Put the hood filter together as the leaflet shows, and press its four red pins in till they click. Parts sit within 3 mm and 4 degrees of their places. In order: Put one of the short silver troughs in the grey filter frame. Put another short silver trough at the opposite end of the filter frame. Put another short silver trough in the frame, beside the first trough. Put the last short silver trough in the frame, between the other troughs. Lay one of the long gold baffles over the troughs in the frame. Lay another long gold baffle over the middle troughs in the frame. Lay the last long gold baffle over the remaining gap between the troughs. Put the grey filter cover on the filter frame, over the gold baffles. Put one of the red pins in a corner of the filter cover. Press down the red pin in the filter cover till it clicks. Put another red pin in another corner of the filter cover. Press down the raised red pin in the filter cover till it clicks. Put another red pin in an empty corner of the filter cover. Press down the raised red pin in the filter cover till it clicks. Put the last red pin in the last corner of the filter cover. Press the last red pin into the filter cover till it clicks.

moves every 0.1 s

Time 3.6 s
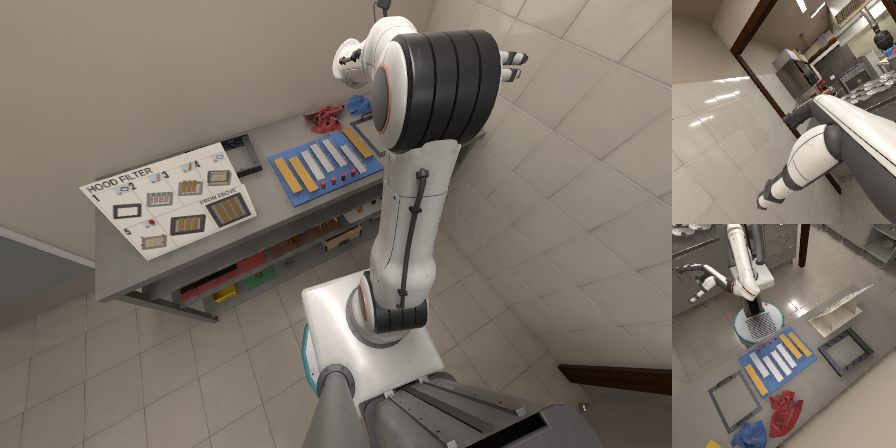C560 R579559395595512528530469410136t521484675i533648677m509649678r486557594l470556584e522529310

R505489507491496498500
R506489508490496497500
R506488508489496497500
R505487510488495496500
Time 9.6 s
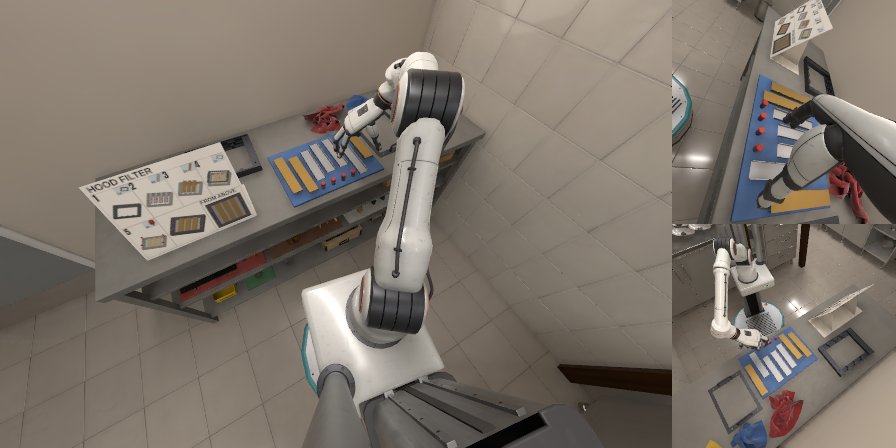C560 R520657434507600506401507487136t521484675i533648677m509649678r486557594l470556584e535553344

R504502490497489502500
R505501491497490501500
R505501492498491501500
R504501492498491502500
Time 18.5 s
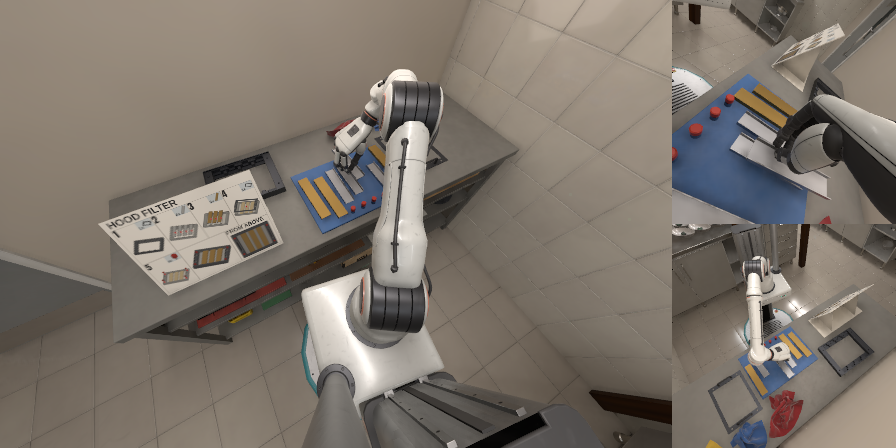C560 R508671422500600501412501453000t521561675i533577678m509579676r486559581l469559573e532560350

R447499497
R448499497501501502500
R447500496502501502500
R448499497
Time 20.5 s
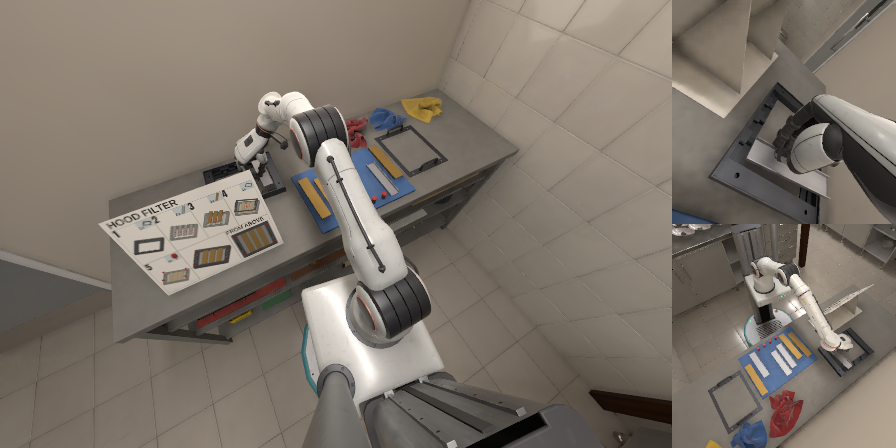C560 R414677418496600508410500457000t521561675i533577678m509579676r486560580l469559572e490572348

R502501500
hold
Rt503521491r500501499
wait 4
R502498499
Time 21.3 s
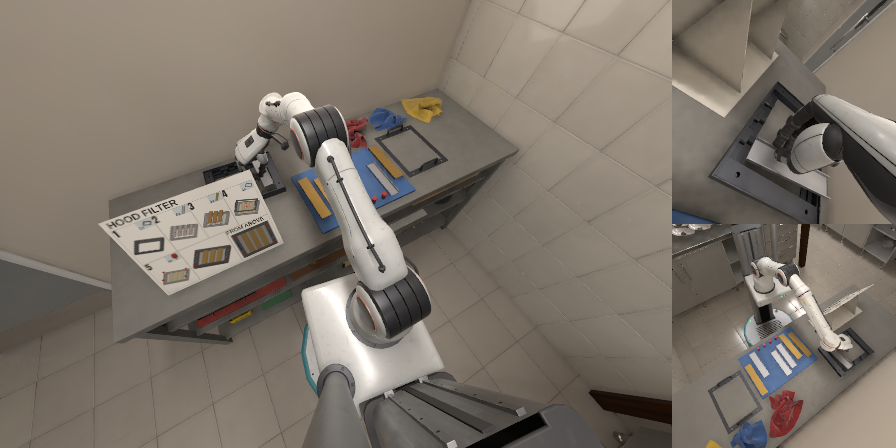C560 R414677418496600508410499457000t521560675i533577678m509579676r486561579l469560572e490572348

hold
hold
hold
R504503498499503498500
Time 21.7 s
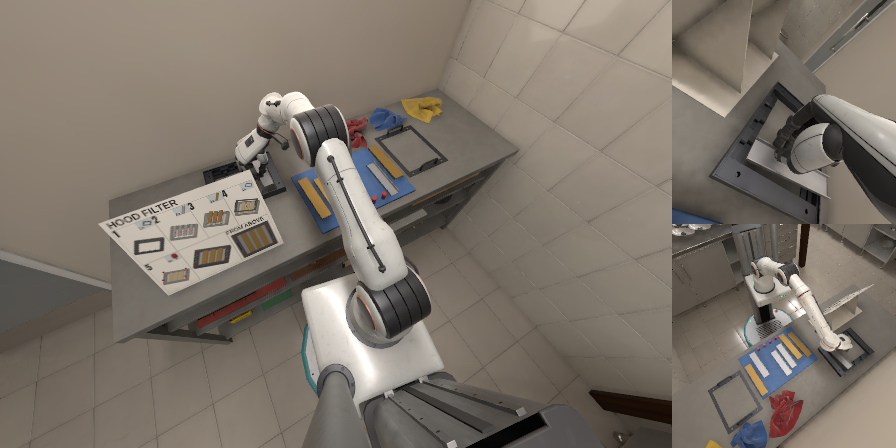C560 R415677418496600508409500458000t521560675i533577678m509579676r486561579l469560572e490571348

R506507496498506497500
R505507496499504498500
R503504499
R501505499
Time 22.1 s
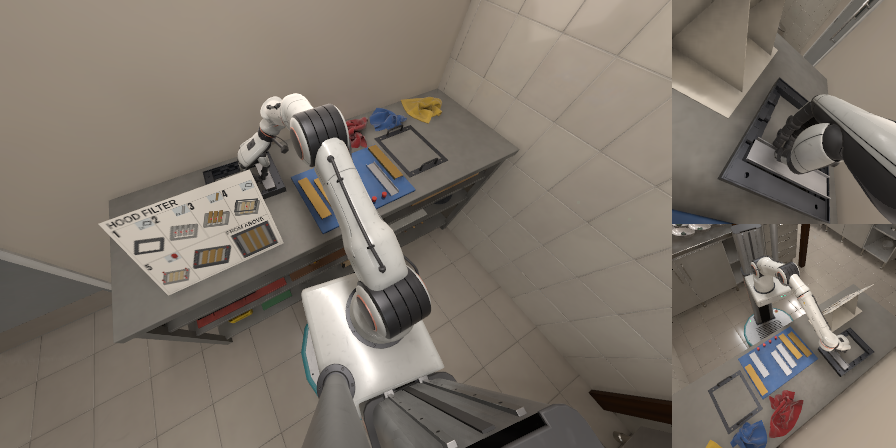C560 R416681417499600506407502462000t521560675i533577678m509579676r486561579l469560572e490571348

R501506499
R501505498
R502504498500500500500
R503505499499500499500
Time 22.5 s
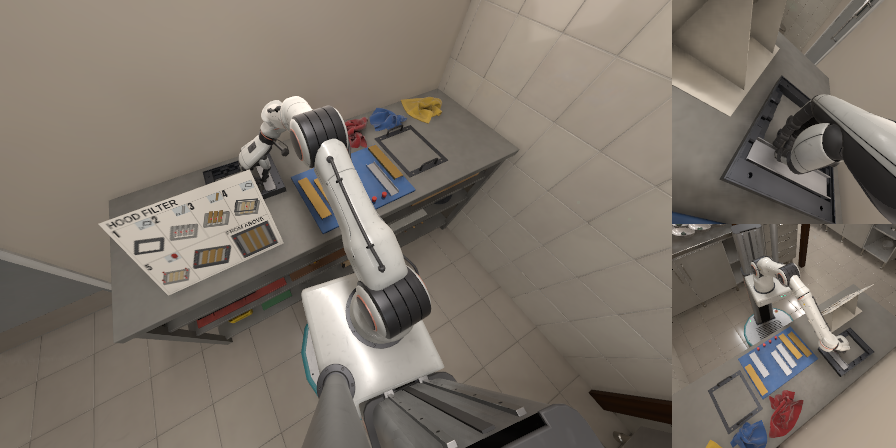C560 R417684416500600505407502462000t521560675i533577678m509579676r486561579l469560572e490572348

R503506501498500499500
R502507501497500499500
R501507501
R501504500
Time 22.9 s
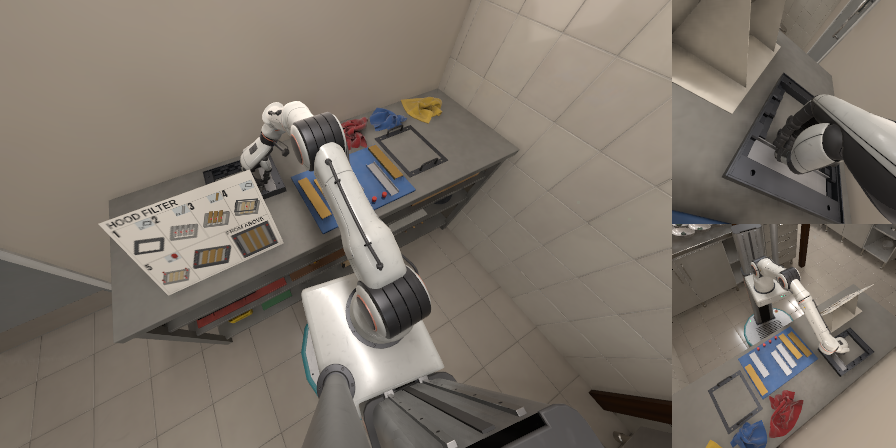C560 R417687417501600502407502462000t521561675i533577678m509579676r486561579l469560572e489577350

R502501499500500500500
R502500499
R501500500
hold
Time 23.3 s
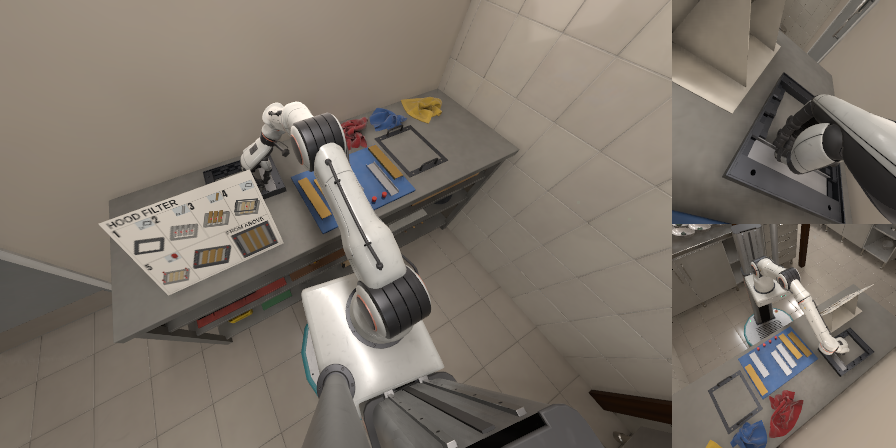C560 R417687417501600502407502462000t521560675i533577678m509579676r486561579l469560572e489577350

hold
Rt502515494i498490496m499494497
R501499499t501505498i499497499m500498499
Rt500499500i500501500m500501500
R502498500t500499500i500502500m500501500
R502493500t500499500i500502500m500502500
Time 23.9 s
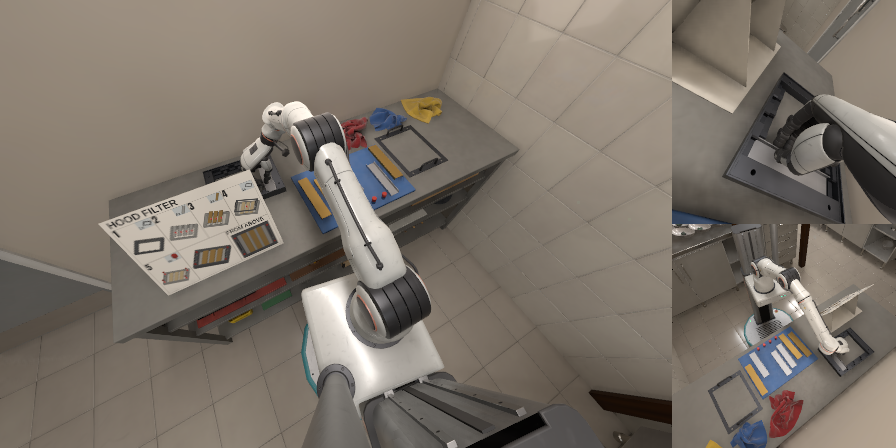C560 R417687417501600502407502462001t521558675i533580678m509581676r486561579l469560572e489577350

R502484499t500498500i500502500m500502500
R505470499m500502500
R511462499t500495501i500502500r500498505l501498505
R527467499505498503500t500494501i500502500m500500501l500498504
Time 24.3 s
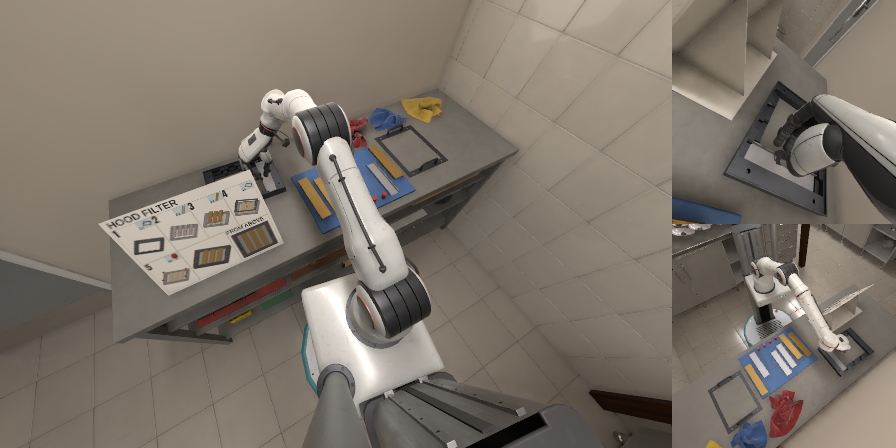C560 R420674417501600504408502462006t521555676i533582678m509583676r486559582l469558575e491570348

R544479497510496507500r500496506l501497508
R553489497512495509500t501497500m500500501r500498507l501499504
R555494497513495509500t501498500r500499506
R555498497512495508500r500501505l500500502
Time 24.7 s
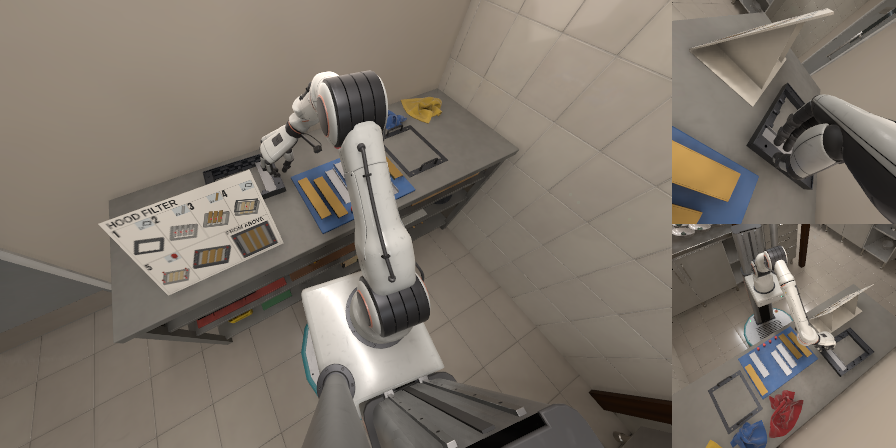C560 R442670417486596523410498455011t521550676i533583678m509583678r486557590l469556580e505552340

R557498498510496506500r500500503
R556499499506497502500r500500503l500500502
R555499500502499498500l501500502
R554499500500500496500l501500502
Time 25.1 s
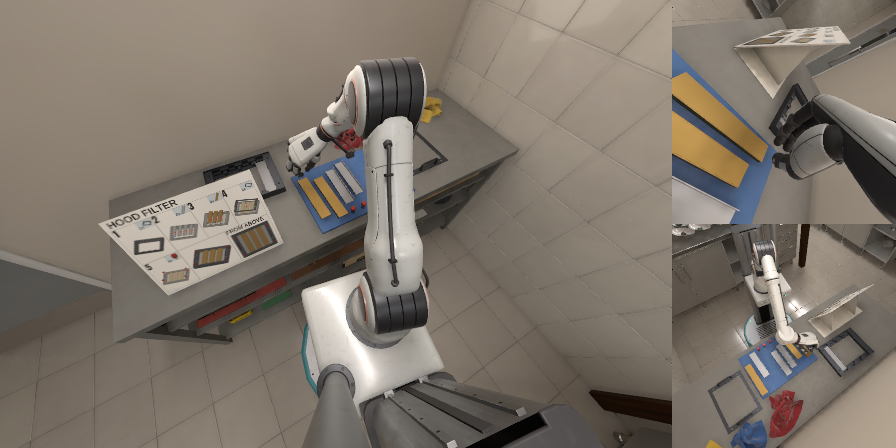C560 R466669418482594530412499453011t522550676i533583678m509583678r486557594l470556583e517546336

R554500500500501495500l501500502
R554500501498501495500l500499502
R554501501495500495500
R555501503490500495500
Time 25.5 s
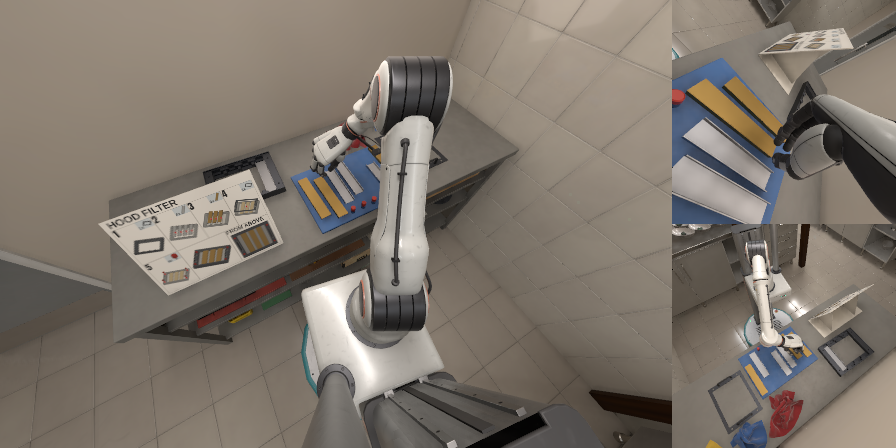C560 R490669418487596526412501453011t522550676i533583678m509583678r486557594l469555585e525545336

R555501504485500494500
R554502505483500493500
R553505504483500493500
R544513503487500495500
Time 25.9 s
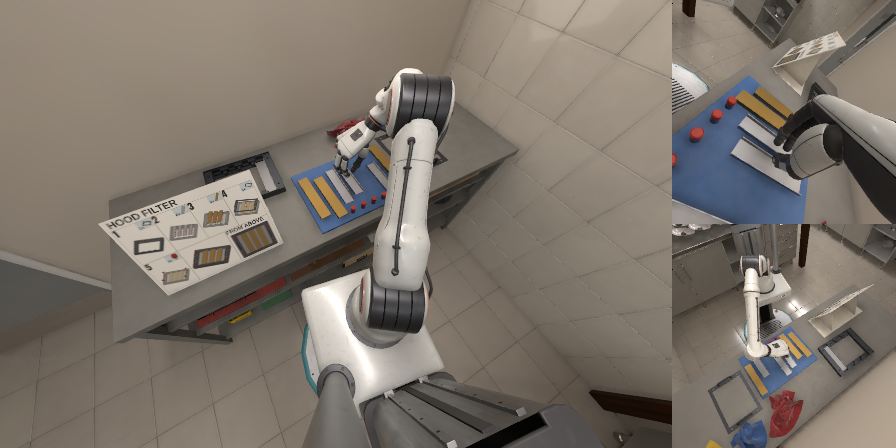C560 R513671419494600503412497453011t522550676i533583678m509583678r486557594l469555585e533555346

R533521502492500496500
R518521500496500497500
R506516500
R500508500
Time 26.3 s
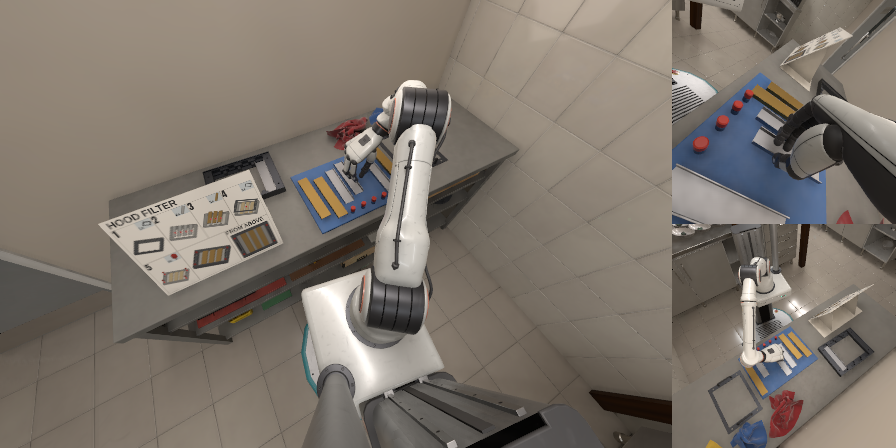C560 R520679419496600498412496453011t522550676i533583678m509583678r486557594l469555585e537564352

R500503499
hold
hold
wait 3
R499499499
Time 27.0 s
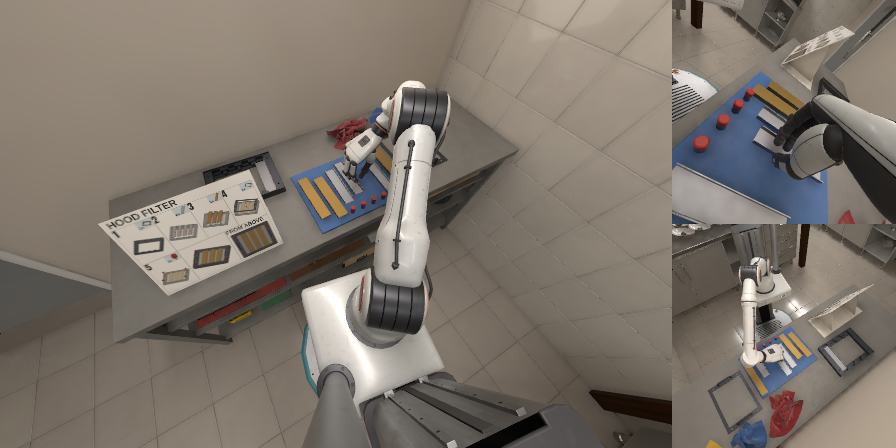C560 R520680419497600498412497453011t522550676i533583678m509583678r486557594l469555585e537564352

R498500499
hold
hold
hold
R500502499
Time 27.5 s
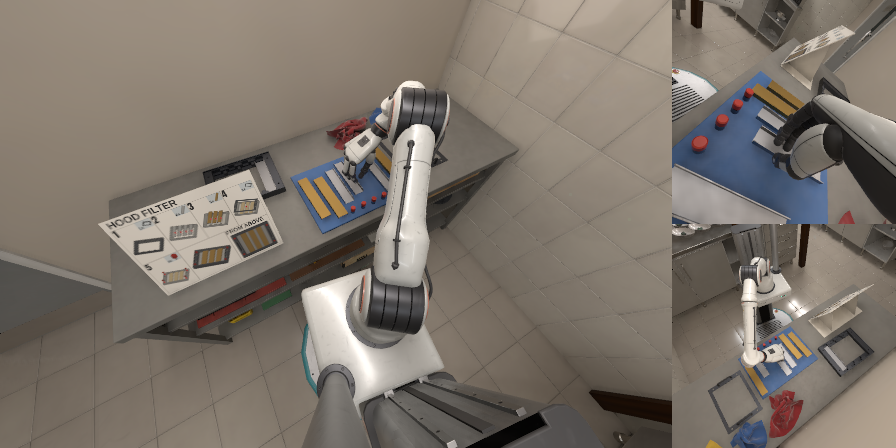C560 R520680419497600498412497453011t522550676i533583678m509583678r486557594l469555585e537564352

R499505499500501500500
R498509499
R499511499
R500509499
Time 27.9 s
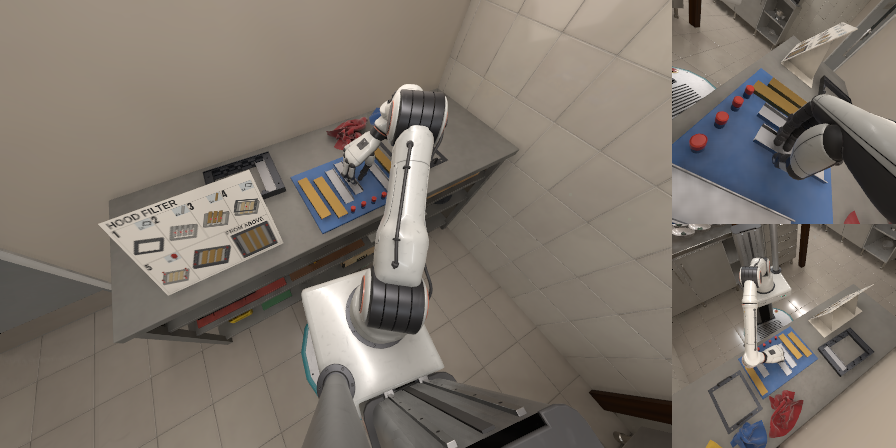C560 R519684419497600498411497454011t522550676i533583678m509583678r486557594l469555585e537566353

R500504499
R500502499
Ri500501500
R500502499
hold
Rt500500501i501501501
hold
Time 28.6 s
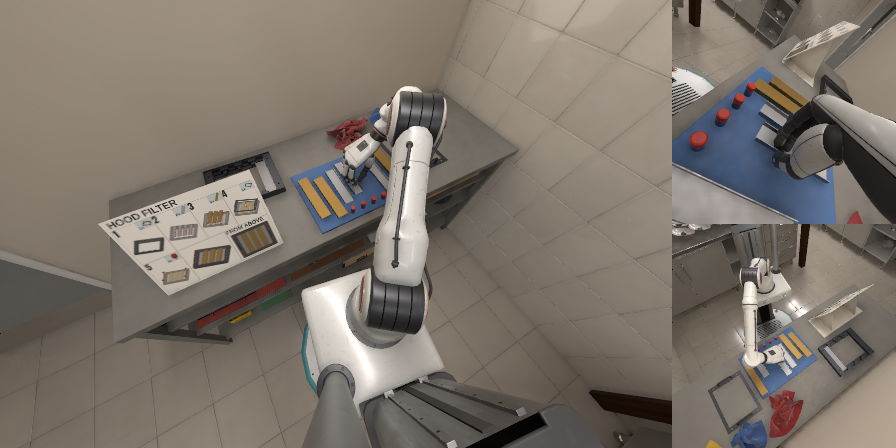C560 R519685419497600498411496454011t522550676i533583678m509583678r486557594l469555585e537567354

Rt500501501i500500501m500498501
R500502498t499505500i500496500m500496500
Rt499506500i500495500m500495500
Rt499507500i500494500m500495500
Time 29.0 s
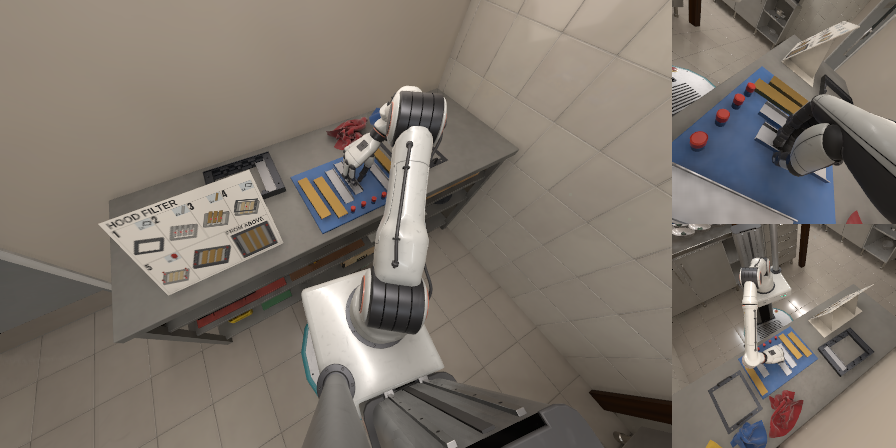C560 R519685419497600498411497454006t522552678i534580678m509579678r486557594l469555585e537567354

Rt500508499i500494500m500495500
Rt500505498i500498499m500499499
R499502498t501510496i499496498m500497498r500500498l501501498
R500497498t502521493i498493497m500493497r500500496l501501496
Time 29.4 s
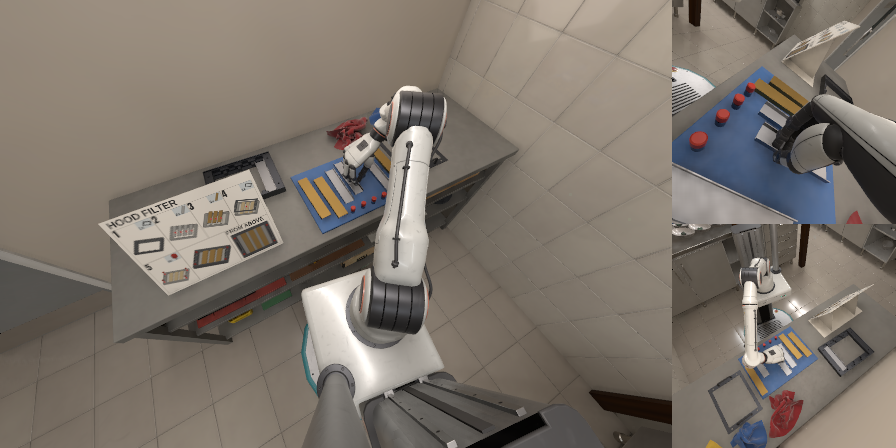C560 R519685419497600498411497454000t521555677i534575678m509576677r486557593l470555584e537567353

R499490498t503529488i497488495m499488494r500500496
R498477499t503528489i497487495r500500496l501501496
R494468499m499487493r500500496l501501496
R477470499r500500496
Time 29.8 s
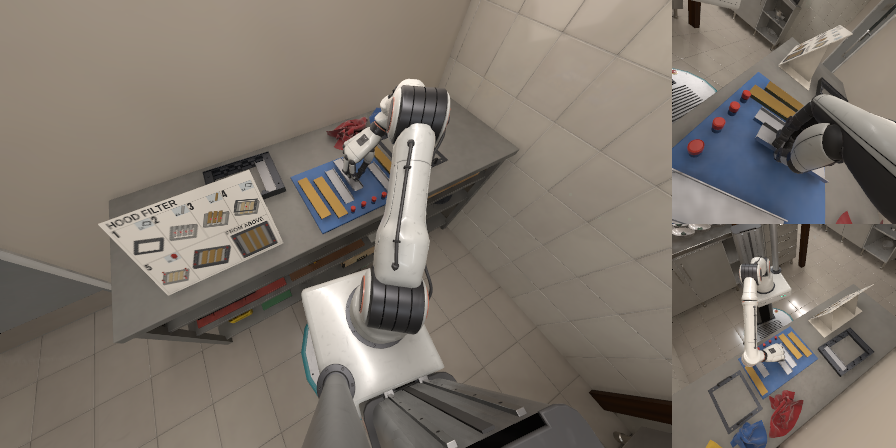C560 R518677419497600498411497454000t522558676i534575678m509576677r486557588l470557579e536562351

R459480499r500501496l500501497
R448490500500500501500r500501496l500501497
R446497500501501501500
R446499499r499501497l500501497
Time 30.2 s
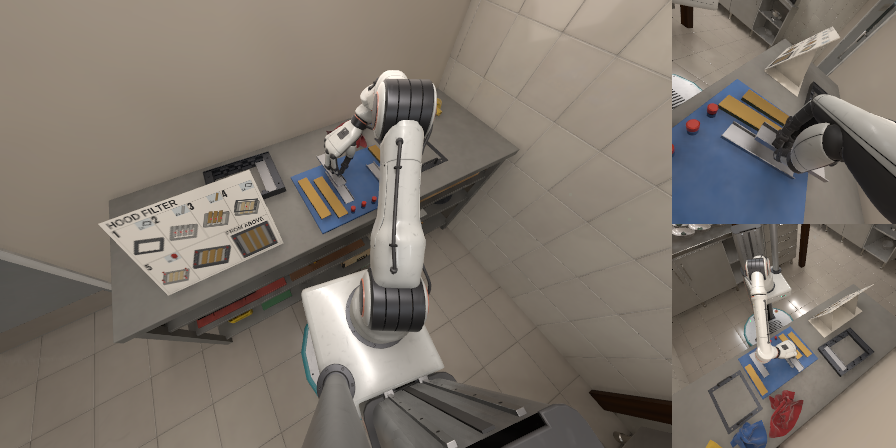C560 R497672419497600499411497454000t522558676i534575678m510576677r486558583l470558575e527558349

R445499499
R445499500501500501500r499502498l500501498
R446499501
R446499503502501502500
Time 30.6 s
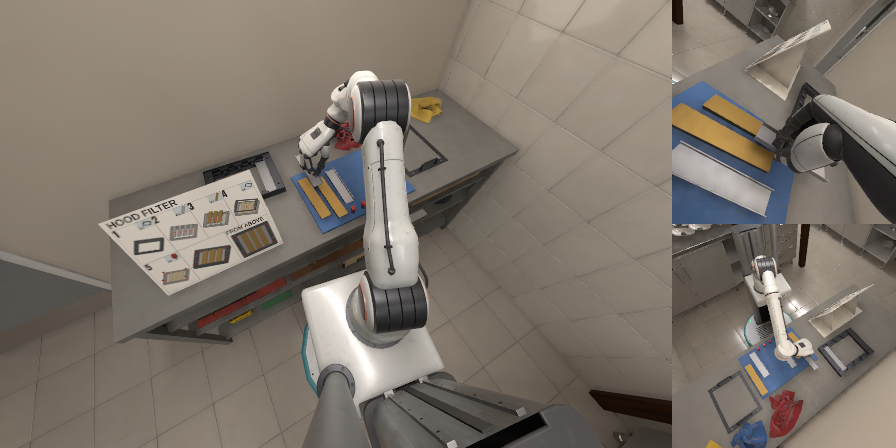C560 R473671419497600499411497455000t522558676i534575678m510576677r486559580l469559573e516560349

R446499503r500502499
R446499504
R445499505502501502500
R446499505
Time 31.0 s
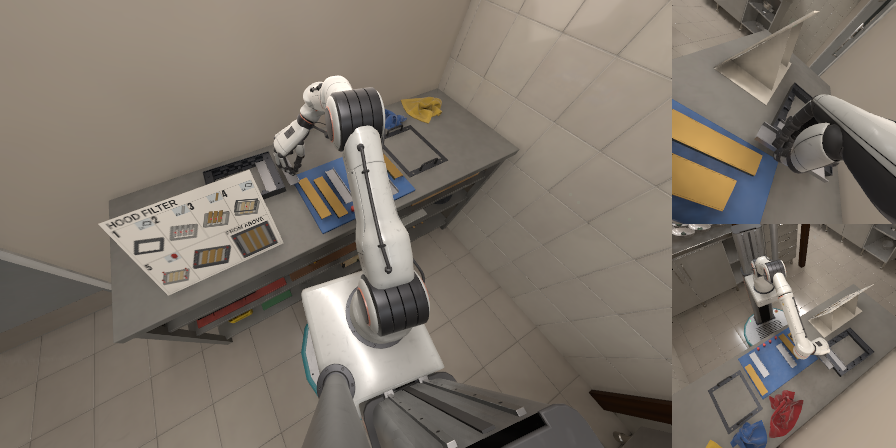C560 R449672421496600501410497455000t522558676i534575678m510576677r486561580l469559572e506564350

R447499504
R447499502502501501500
R446499498
R447498492502501502500
